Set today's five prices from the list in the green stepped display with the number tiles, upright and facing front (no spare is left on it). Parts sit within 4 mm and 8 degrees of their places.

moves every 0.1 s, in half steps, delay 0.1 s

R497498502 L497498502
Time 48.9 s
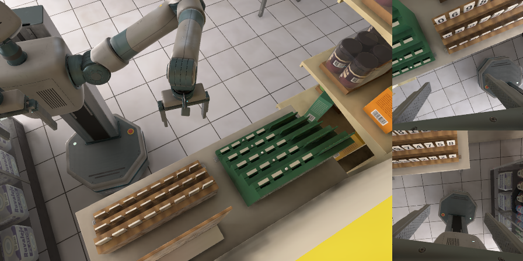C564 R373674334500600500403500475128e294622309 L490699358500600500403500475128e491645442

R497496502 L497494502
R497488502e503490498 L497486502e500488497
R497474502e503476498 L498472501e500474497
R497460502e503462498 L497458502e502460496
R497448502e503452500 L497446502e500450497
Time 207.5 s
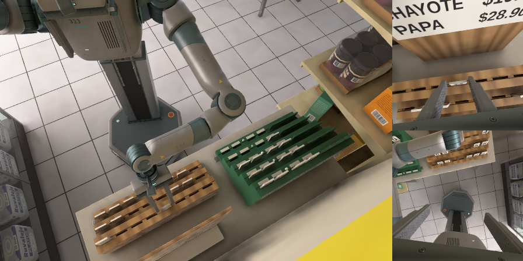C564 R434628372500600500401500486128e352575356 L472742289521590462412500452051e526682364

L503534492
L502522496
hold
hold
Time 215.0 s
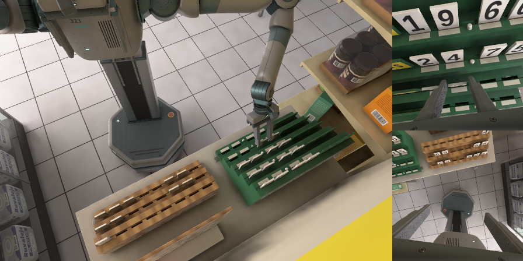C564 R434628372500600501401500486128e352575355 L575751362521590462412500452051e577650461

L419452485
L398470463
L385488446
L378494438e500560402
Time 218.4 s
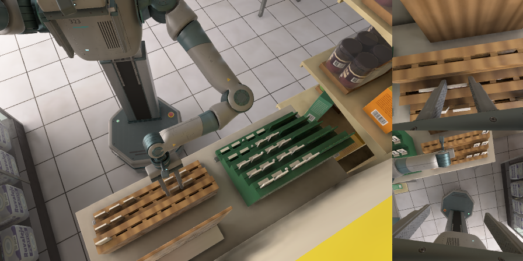C564 R434628372500600501401500486128e352575356 L479759307521590462412500452051e537693377

hold
L499498501500500500484
hold
hold
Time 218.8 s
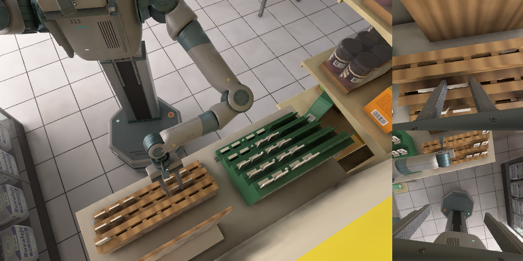C564 R434628372500600500401500486128e352575356 L479759307521590462412500452043e537693378

hold
L499496501500500500490
L499488501
L497480503
L497468503
L496460504
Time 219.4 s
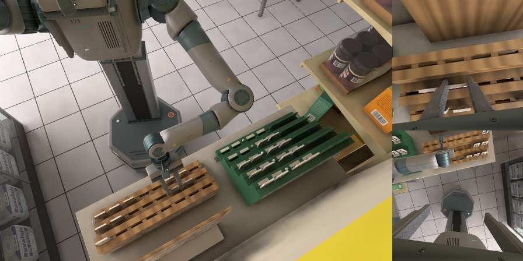C564 R434628372500600501401500486128e352575356 L479758307521590462412500452043e537692377

L497442514e507470490
L499428525
L515426546
L537436564
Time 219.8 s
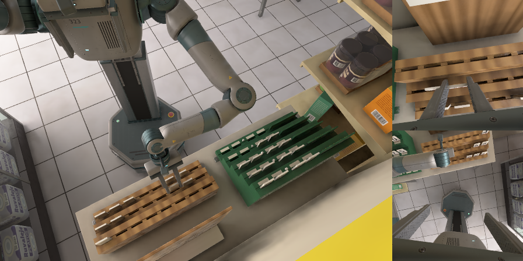C564 R434628372500600501401500486128e352575356 L479748309520590462412500452043e540687377

L572456572
L599476575e585470587
L617490574e592468606
L624496573e593462619
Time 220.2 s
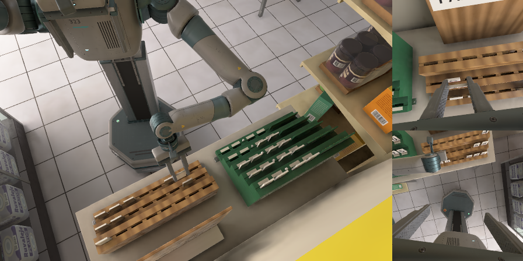C564 R434628372500600501401500486128e352575356 L491742321521590462412500452043e553682390

L624498570e584462624
L624498570e579454631
L624498570
L624496570
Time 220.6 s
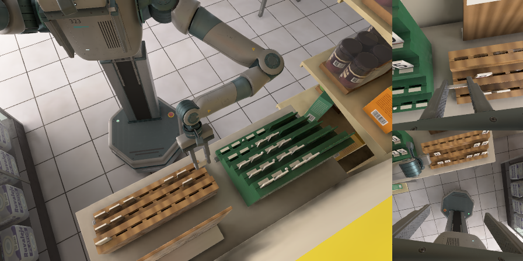C564 R434628372500600501401500486128e352575355 L513742333520590462412500452043e567674412

L624496570
L624498570
L624500570
L623502566
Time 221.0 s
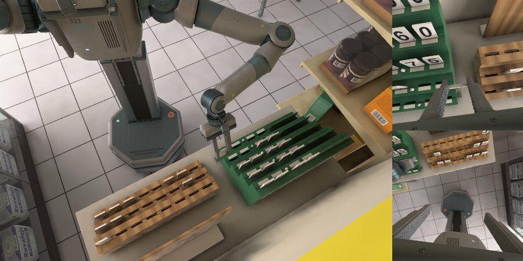C564 R434628372500600501401500486128e352575355 L534742344520590462412500452043e575665436

L617512550
L605524531
L577536510
L550544495
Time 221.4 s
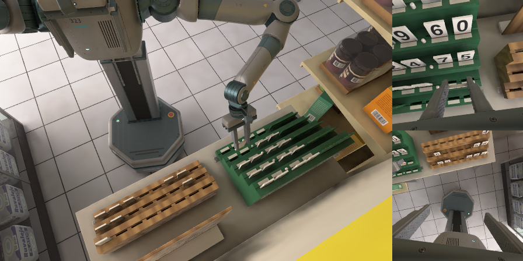C564 R434628372500600500401500486128e352575355 L553744352520590462412500452043e577658450

L526542490
L512534492
L503524497
L500514500
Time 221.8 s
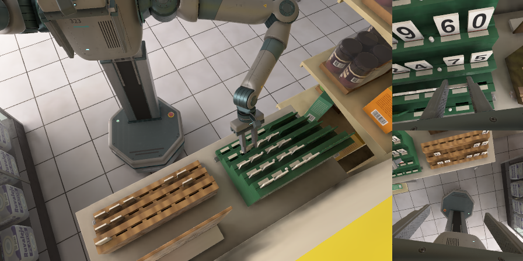C564 R434628371500600501401500486128e352575355 L558752350520590462412500452043e577660448

hold
L499502501
hold
hold
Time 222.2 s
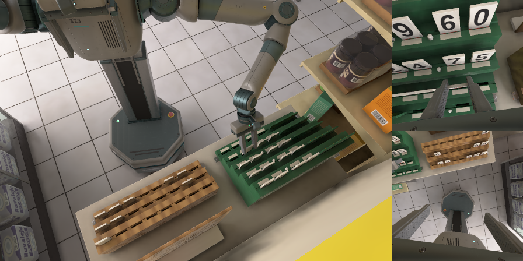C564 R434628372500600500401500486128e352575355 L559753350521590462412500452043e577660448

hold
hold
L497502503
L496508504
L497514503
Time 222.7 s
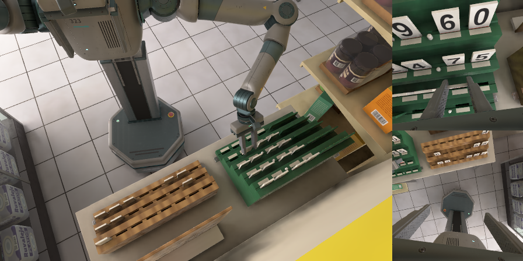C564 R434628372500600501401500486128e352575355 L559754350521590462412500452043e577661448

L496514501
L497516500
L497518500
L499518501
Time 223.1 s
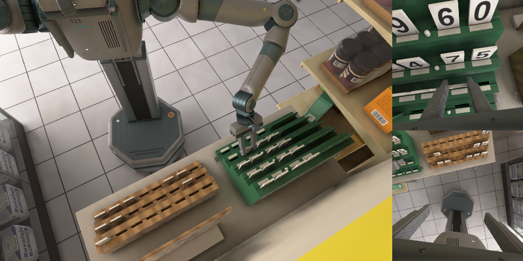C564 R434628372500600501401500486128e352575355 L558757350521590462412500452043e576662447

L497514503
L498508504
hold
hold
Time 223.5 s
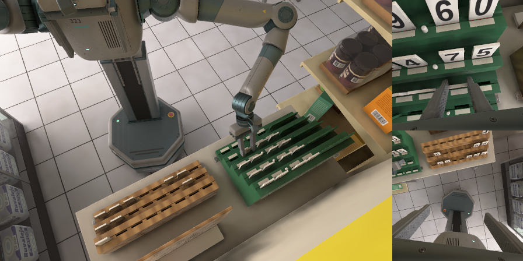C564 R434628372500600500401500486128e352575355 L558759350521590462412500452043e576663446

L499498501
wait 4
L499500501
hold
hold
L499500501499500499510
L499500501499500499508
hold
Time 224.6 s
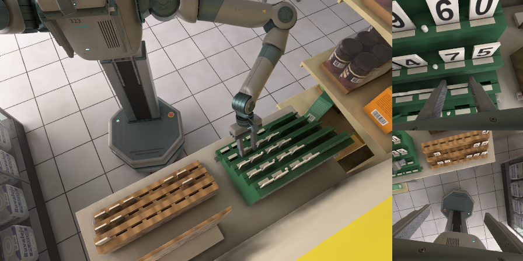C564 R434628372500600500401500486128e352575355 L559760350521590462412500452051e576663446

hold
L496490504
L494478505
L491460511
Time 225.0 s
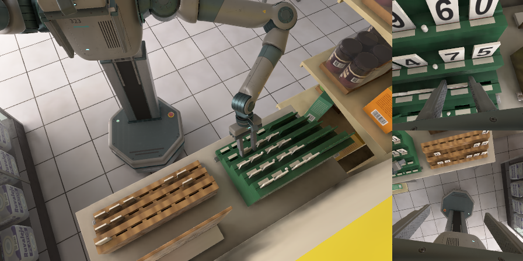C564 R434628372500600501401500486128e352575355 L558759350521590462412500452051e576663447

L485438516
L467432517
L442442510
L412466496e497516462
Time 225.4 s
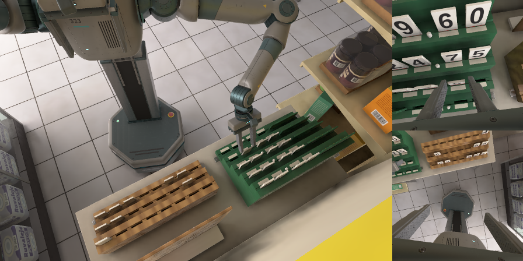C564 R434628372500600500401500486128e352575355 L554749353521590461412500452051e577659449

L389490480e492538426
L375508468
L368516463
L367520462
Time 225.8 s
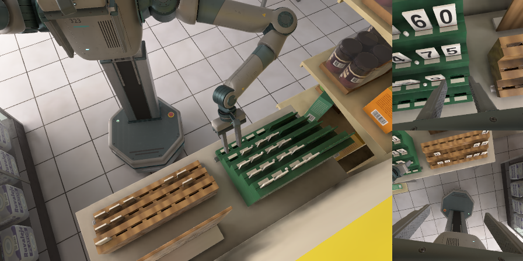C564 R434628372500600501401500486128e352575355 L535749348521590462412500452051e575667435

L367520462
L366522460e449574376
L366522460
L366520460
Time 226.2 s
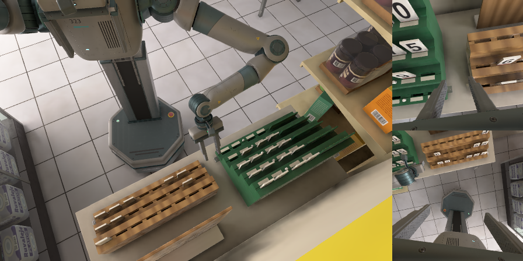C564 R434628372500600500401500486128e352575355 L513753341521590462412500452051e567680415

L366522460
L374524461e417564392
L388530461e419554406
L414532465
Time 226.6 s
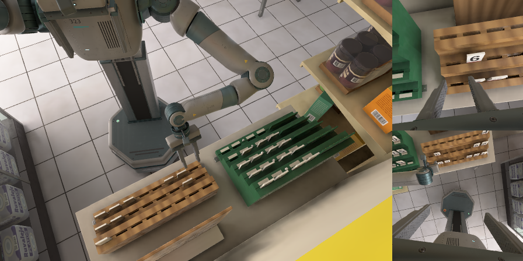C564 R434628372500600501401500486128e352575355 L492758334521590462412500452051e553691396

L442530472
L467524479
hold
hold
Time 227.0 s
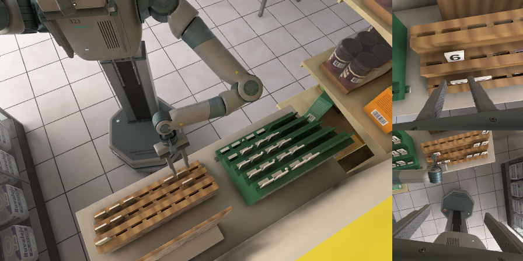C564 R434628372500600500401500486128e352575356 L484762330521590462412500452051e547696391

hold
hold
L500514497
L503532492
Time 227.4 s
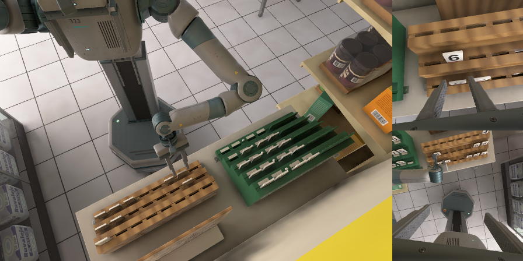C564 R434628372500600500401500486128e352575356 L484763330521590462412500452051e547696391

L506544489
L506544489
L503534492
L502522496
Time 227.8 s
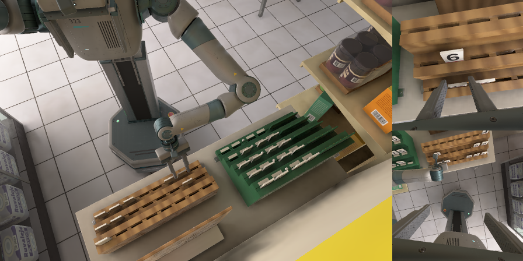C564 R434628372500600501401500486128e352575355 L486771328521590462412500452051e546699392

hold
hold
hold
L499498501500500500484
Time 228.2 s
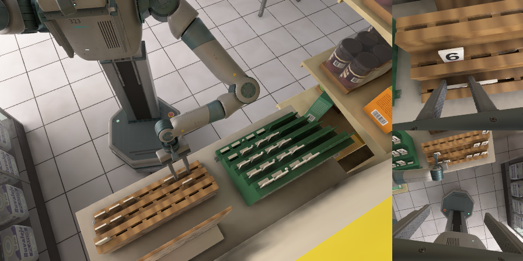C564 R434628372500600500401500486128e352575355 L486772327521590462412500452051e546699392

hold
hold
hold
L499498501500500500490
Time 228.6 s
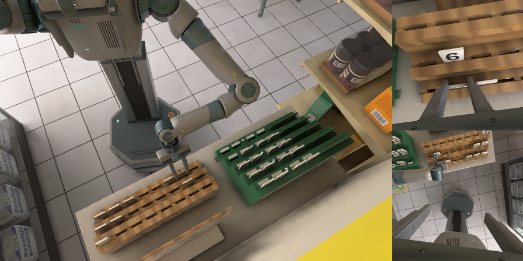C564 R434628372500600500401500486128e352575355 L486772327521590462412500452043e546699392

L497490503
L497482503
L497470503
L497458503e506478489
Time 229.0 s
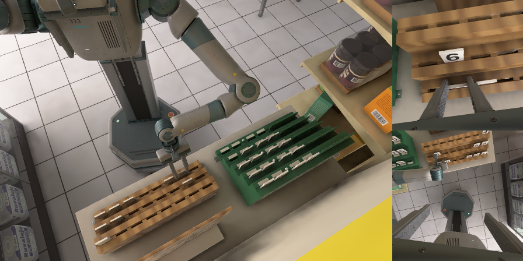C564 R434628372500600501401500486128e352575355 L486770327521590462412500452043e546699392

L498440510
L499426520
L514422536
L536424548
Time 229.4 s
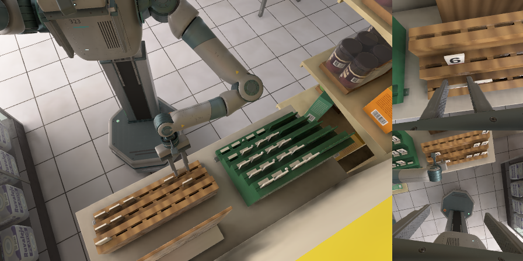C564 R434628372500600501401500486128e352575356 L486759330521590461412500452043e549694392

L571438551
L601450548e578438585
L620462542e583430603
L627468538e579426612
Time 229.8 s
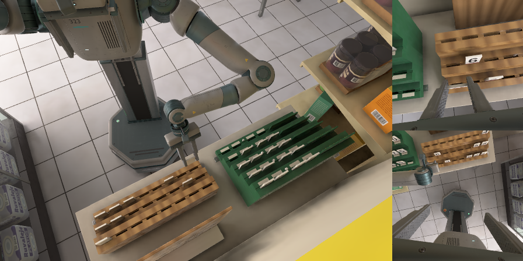C564 R434628372500600501401500486128e352575355 L501750338521590462412500452043e561684404

L629470537e570426618
L629470537
L630470535
L629476531
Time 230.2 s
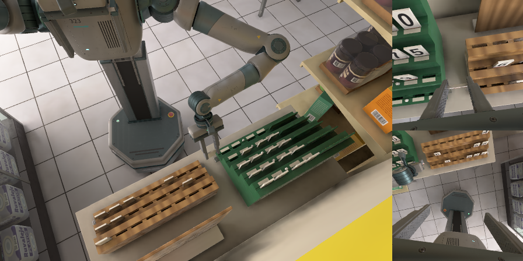C564 R434628372500600501401500486128e352575355 L523746343521590462412500452043e572672425

L620492518
L603508503
L575526490
L547536484
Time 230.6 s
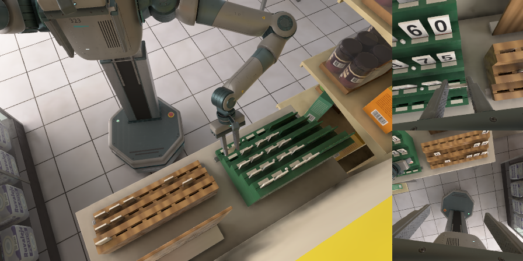C564 R434628372500600500401500486128e352575355 L541746345520590462412500452043e575665438

L523536487
L509530492
L503520497
L499514501
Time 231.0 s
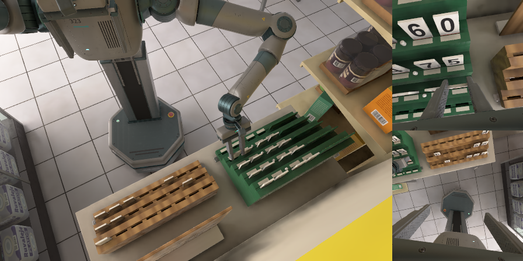C564 R434628371500600501401500486128e352575355 L545752343521590462412500452043e575667437

hold
L499502501
hold
hold
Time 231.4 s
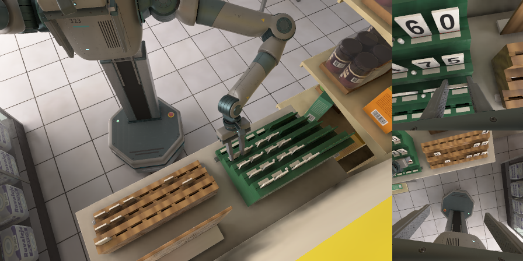C564 R434628372500600500401500486128e352575355 L545753343521590462412500452043e575667437

hold
L499502501
L499508501
L497514503
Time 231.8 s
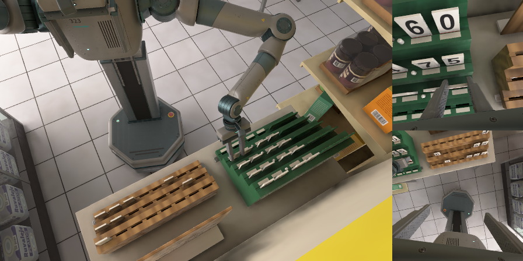C564 R434628372500600501401500486128e352575355 L545754343521590462412500452043e575668437

L497516503
L496516501
L497518500
L499518501
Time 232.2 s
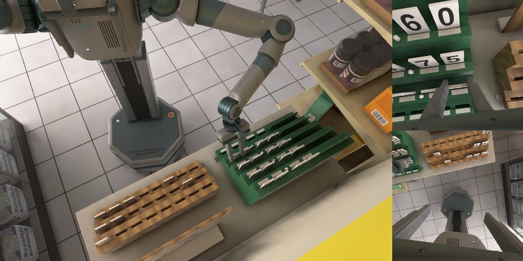C564 R434628372500600501401500486128e352575355 L545757343521590462412500452043e575669436

L499514501
L497508503
hold
hold
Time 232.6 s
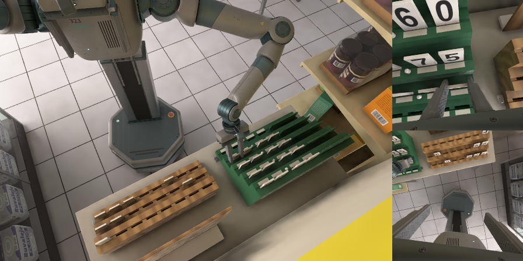C564 R434628372500600501401500486128e352575355 L545759343521590462412500452043e574670436

L499500501500500500510
L499498501500500500508
hold
hold
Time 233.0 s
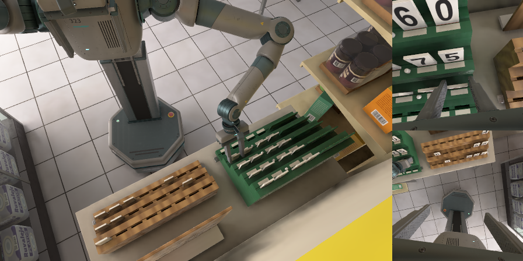C564 R434628372500600500401500486128e352575355 L545760343521590462412500452051e574670436

hold
L497486506
L494472508
L488448514
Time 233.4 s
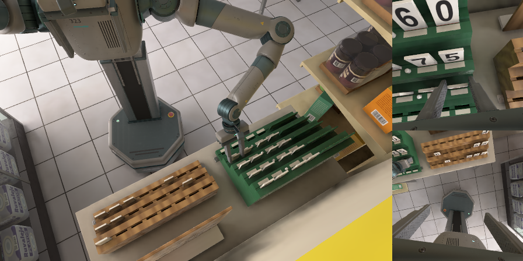C564 R434628372500600501401500486128e352575355 L545758343521590462412500452051e575669436

L475432517
L453436514e502484490
L428452507
L400478489
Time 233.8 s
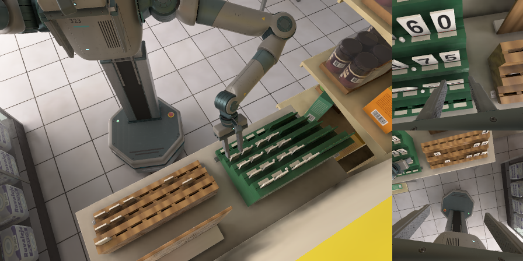C564 R434628372500600500401500486128e352575355 L538748345521590461412500452051e575667436

L382498475
L370514465
L367520462e447568377
L366520460e437566376
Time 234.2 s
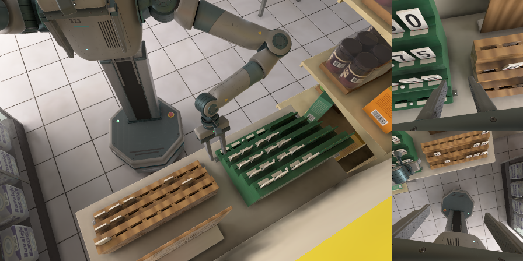C564 R434628371500600501401500486128e352575355 L516750339521590462412500452051e569677419

L366520460e429564378
L366520460e420566383
L366522460e413564387
L366522460e404562393
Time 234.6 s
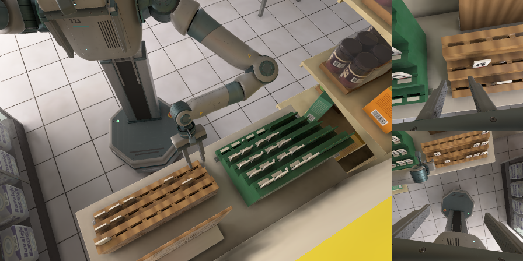C564 R434628372500600500401500486128e352575355 L496753333521590462412500452051e556687399

L369524460e400556399
L381528460e405548414
L400532462e415540431
L429530467
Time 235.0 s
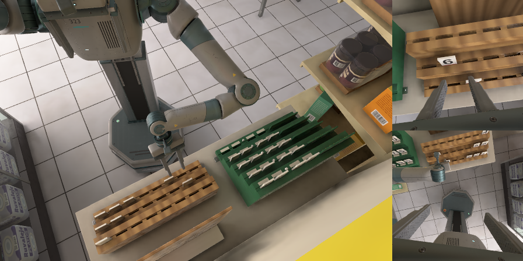C564 R434628372500600501401500486128e352575356 L476758326521590462412500452051e540696383

L454528477
L477518486
L490508495499500501500
hold
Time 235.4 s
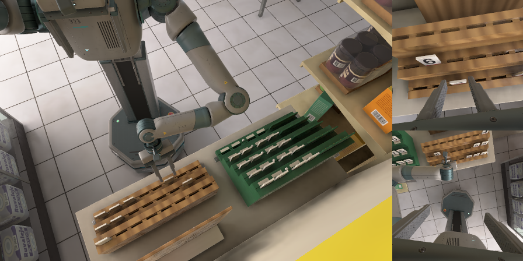C564 R434628372500600500401500486128e352575356 L471762322521590462412500452051e535699380

L499498501
hold
hold
hold
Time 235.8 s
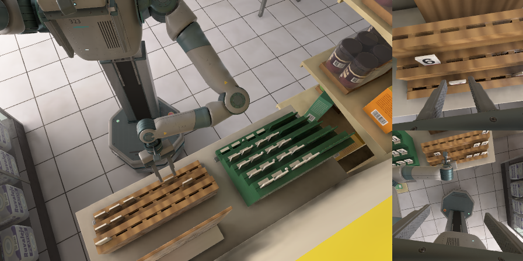C564 R434628372500600500401500486128e352575356 L470762322521590462412500452051e535699380

L502516496
L506532492
L506546489
L506544489
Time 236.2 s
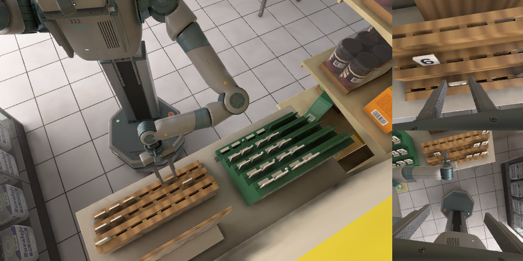C564 R434628372500600501401500486128e352575356 L471767321521590462412500452051e535701381

L503534492
L502522496
hold
hold
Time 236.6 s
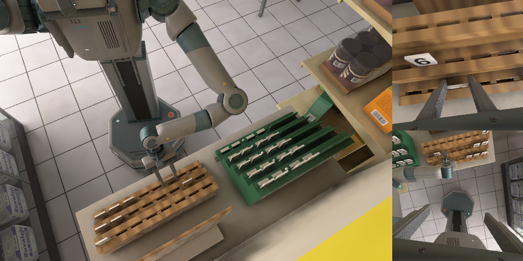C564 R434628372500600501401500486128e352575356 L472772320521590462412500452051e534703382

hold
L499498501500500500484
hold
hold
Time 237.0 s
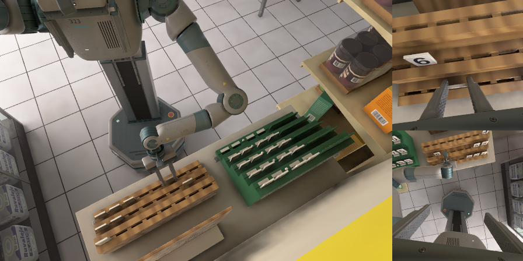C564 R434628372500600500401500486128e352575356 L472772320521590462412500452043e534703382

hold
L499496501500500500490
L499490501
L499482501
L499470501e502482490
L497458503
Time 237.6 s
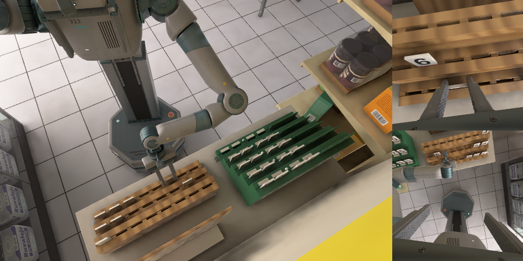C564 R434628372500600501401500486128e352575356 L472770320521590462412500452043e534702382

L497440514
L499428525
L515428546
L540436564
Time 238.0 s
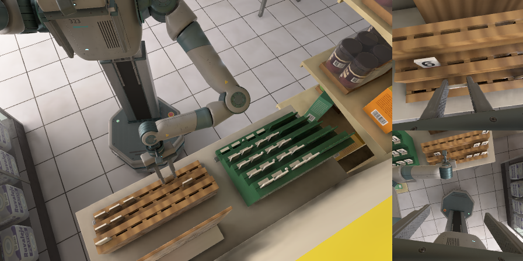C564 R434628372500600501401500486128e352575355 L472761322520590461412499452043e537698381

L570456574e574466557
L599476575e591460582
L617490574e599454602
L624496573e598450616
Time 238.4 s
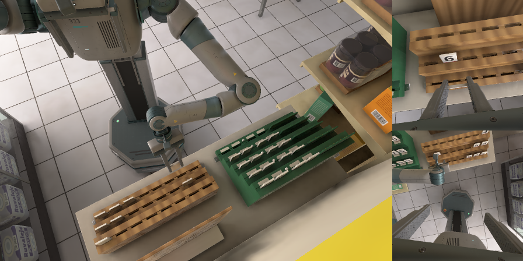C564 R434628372500600501401500486128e352575355 L484754334520590461412499452043e551691394

L626498572
L623498572
L623498572
L622498570
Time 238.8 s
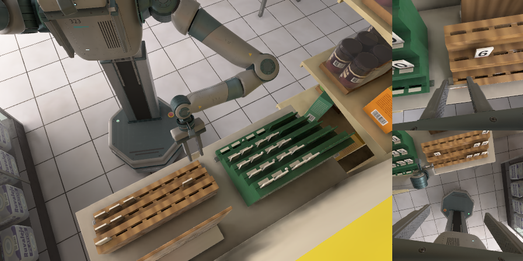C564 R434628372500600501401500486128e352575355 L506754345520590462412499452043e566682416

L624498570
L624498570
L624498570
L624498570
